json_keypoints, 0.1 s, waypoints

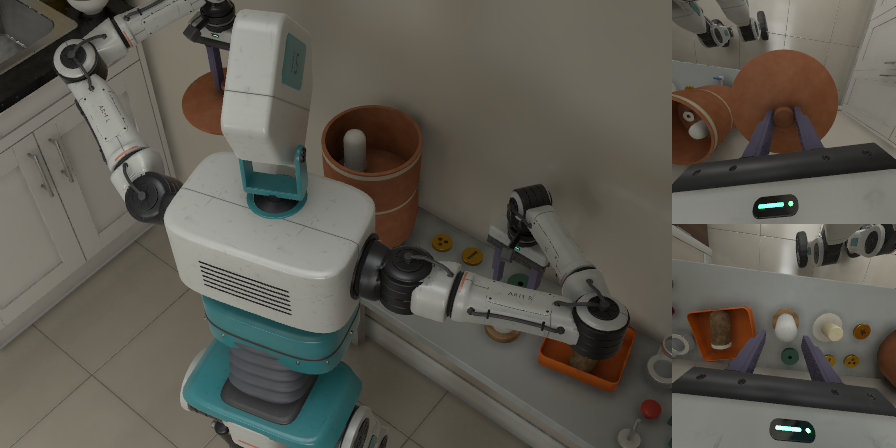R 327 -381 156, 0 0 -100, 31 95 0, 66. L 446 314 382, 0 0 -100, 0 100 0, 37. Base. Camera -755 -509 1596, 58 28 -76, 40 -92 -3
{"right": {"points": [327.1, -380.7, 276.1, 313.4, -422.2, 156.2, 339.8, -339.9, 155.9]}, "left": {"points": [446.1, 313.8, 502.2, 445.6, 342.6, 382.3, 445.8, 285.3, 382.2]}, "base": [0.0, 0.0, 0.000]}

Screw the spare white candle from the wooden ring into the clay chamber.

{"right": {"points": [326.3, -378.2, 270.9, 313.2, -419.1, 150.8, 339.6, -336.8, 150.9]}, "left": {"points": [445.6, 313.1, 505.4, 445.5, 323.3, 385.4, 445.4, 302.9, 385.4]}, "base": [0.2, 0.0, 0.000]}
